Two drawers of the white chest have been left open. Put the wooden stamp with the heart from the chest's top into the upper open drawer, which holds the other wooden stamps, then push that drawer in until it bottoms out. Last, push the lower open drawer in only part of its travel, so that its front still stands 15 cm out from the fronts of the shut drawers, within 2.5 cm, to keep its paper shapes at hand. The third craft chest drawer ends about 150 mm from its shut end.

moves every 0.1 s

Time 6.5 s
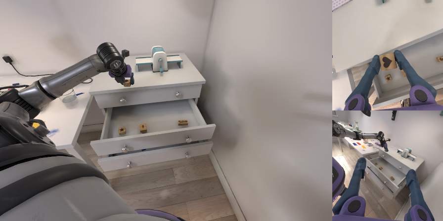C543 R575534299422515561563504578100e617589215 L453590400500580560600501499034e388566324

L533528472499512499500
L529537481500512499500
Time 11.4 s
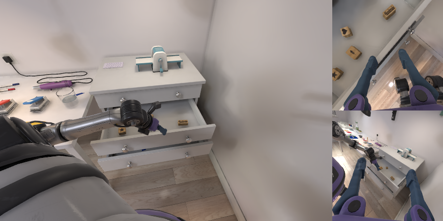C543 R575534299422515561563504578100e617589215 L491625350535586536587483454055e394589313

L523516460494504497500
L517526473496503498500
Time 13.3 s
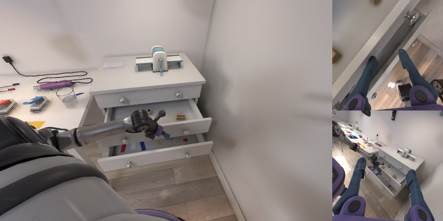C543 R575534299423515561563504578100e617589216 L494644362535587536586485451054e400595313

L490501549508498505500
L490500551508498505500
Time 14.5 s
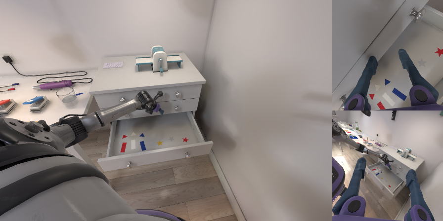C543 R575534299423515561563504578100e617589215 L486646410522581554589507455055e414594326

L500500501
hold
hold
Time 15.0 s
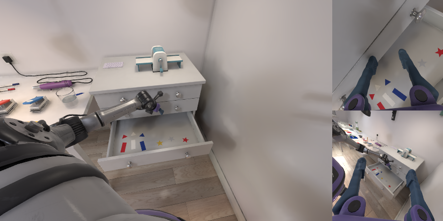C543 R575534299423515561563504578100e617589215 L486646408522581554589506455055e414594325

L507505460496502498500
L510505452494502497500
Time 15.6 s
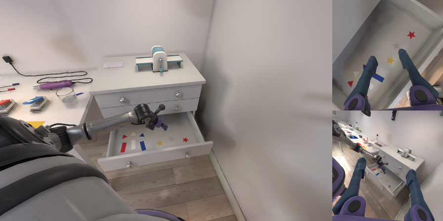C543 R575534299422515561563504578100e617589215 L492649376532586541586492450055e404596316

L511506447490503494500
L511505447490503494500
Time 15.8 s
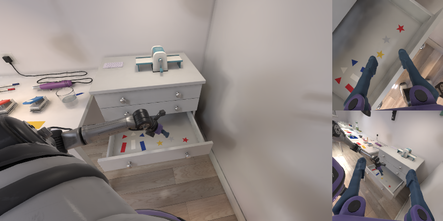C543 R575534299422515561563504578100e617589215 L494650365536587534585484449055e401597313

L511505447490503494500
L510506449491503495500e492501487
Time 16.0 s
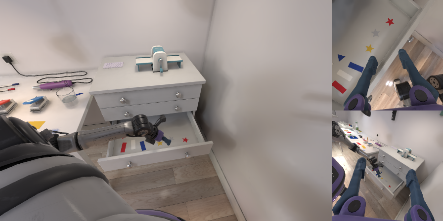C543 R575534299422515561563504578100e617589215 L497651353541587526583477449055e399597309

L510508452492503495500
L509511456494503496500
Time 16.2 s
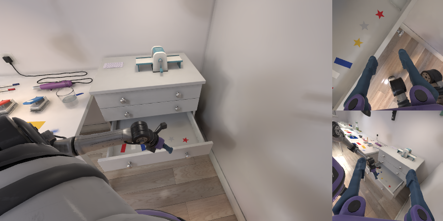C543 R575534299422515561563504578100e617589215 L499653342545587520580471448055e398598306

L507520463496502498500
L506527473498501499500
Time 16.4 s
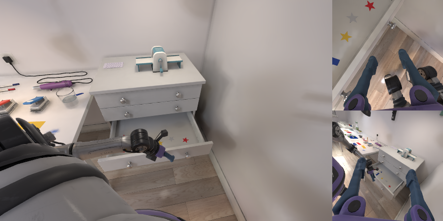C543 R575534299422515561563504578100e617589215 L500657334546587517579468448055e398600302

L503532485
L501532497499500499500
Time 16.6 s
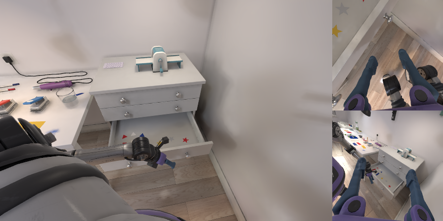C543 R575534299422515561563504578100e617589215 L501664330547587516579467448055e399603299

L498526509
L496516518500500500500
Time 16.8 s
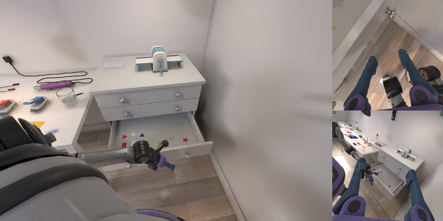C543 R575534299423515561563504578100e617589215 L501670332547587516579466448055e400604298

L496508520
L497503519
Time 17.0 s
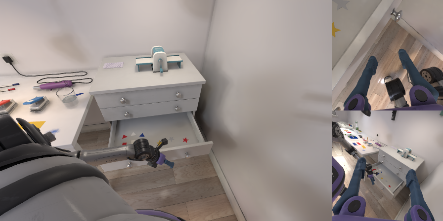C543 R575534299423515561563504578100e617589215 L500672336547587516579467448055e401604300

L496500519
L496499519
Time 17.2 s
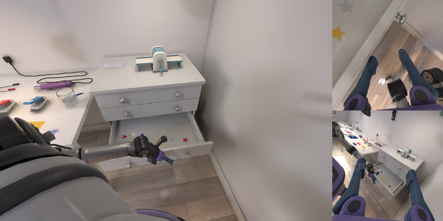C543 R575534299423515561563504578100e617589215 L499672340547587516579467448055e401603303

L497500519
L496500525
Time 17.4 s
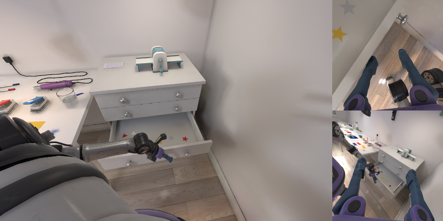C543 R575534299423515561563504578100e617589215 L499672344547587515579466448054e402602305

L495500529
L494500533
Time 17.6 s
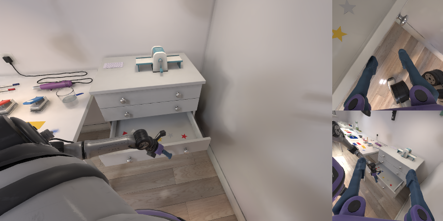C543 R575534299423515561563504578100e617589215 L498672349547587515579466448054e403601307

L493499538
L492499540
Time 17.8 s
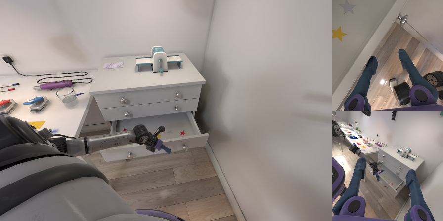C543 R575534299423515561563504578100e617589215 L497672357547587515579466448054e404600311

L493499538
L494499532
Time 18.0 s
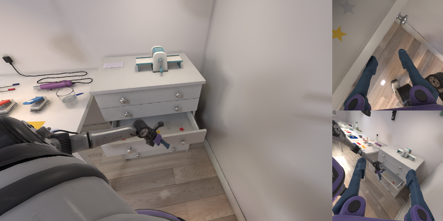C543 R575534299423515561563504578100e617589215 L495672365547587515579466448055e406599314

L495499523
L496499515
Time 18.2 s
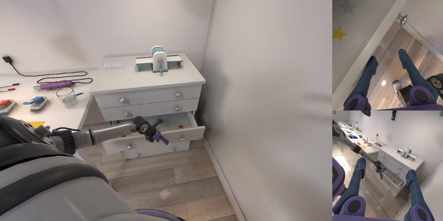C543 R575534299423515561563504578100e617589215 L494672370547587515579466448054e407599316

L498499508
hold
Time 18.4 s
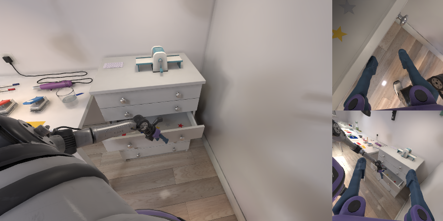C543 R575534299423515561563504578100e617589215 L494672372547587515579466448054e408599317

hold
hold
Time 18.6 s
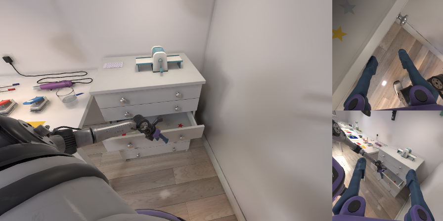C543 R575534299423515561563504578100e617589215 L494672372547587515579466448054e408599317

L502496487
L505490473
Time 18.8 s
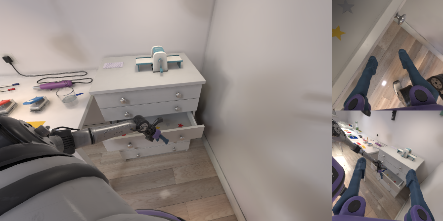C543 R575534299422515561563504578100e617589215 L494671368547587516579467448055e407598316

L507481462
L508471460
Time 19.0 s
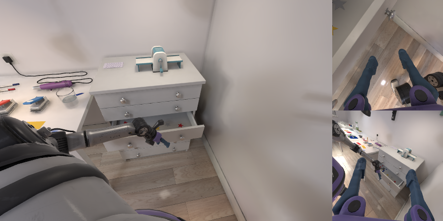C543 R575534299422515561563504578100e617589215 L496666360547587516579467448055e403598314

L506464466
L505462473
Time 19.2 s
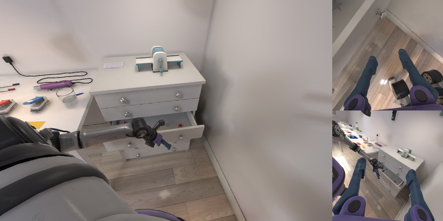C543 R575534299422515561563504578100e617589215 L497657353547587516579467448055e400596312

L503469482e491489504
L502480489
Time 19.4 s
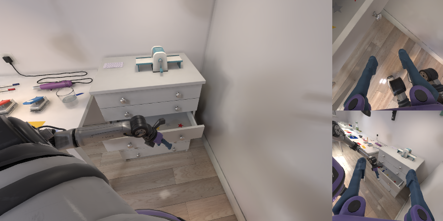C543 R575534299422515561563504578100e617589215 L497651349547587516579467448055e397593313

L501490495
hold
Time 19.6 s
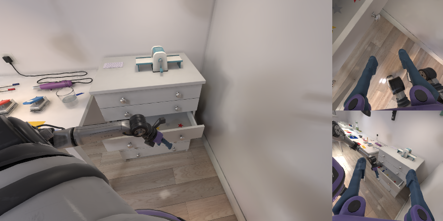C543 R575534299422515561563504578100e617589215 L498649349547587516579467448055e397592313

hold
hold
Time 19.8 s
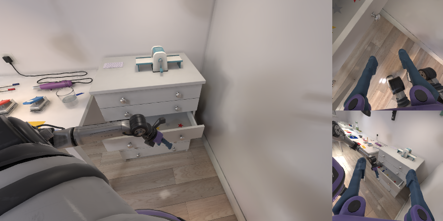C543 R575534299422515561563504578100e617589215 L498650349547587516579467448055e397592313

hold
hold
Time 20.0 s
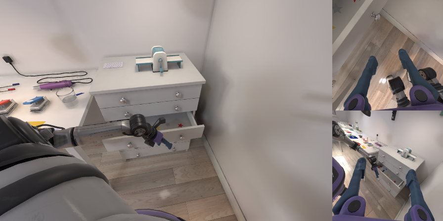C543 R575534299422515561563504578100e617589215 L498650349547587516579467448055e397592313

hold
hold
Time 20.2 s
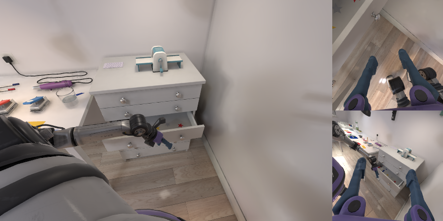C543 R575534299422515561563504578100e617589215 L498650349547587516579467448055e397592313

hold
hold
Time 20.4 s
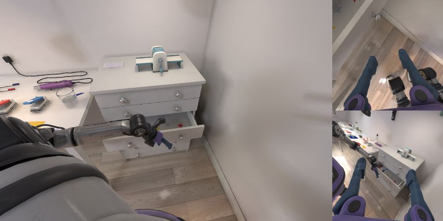C543 R575534299423515561563504578100e617589215 L498650349547587516579467448055e397592313

done
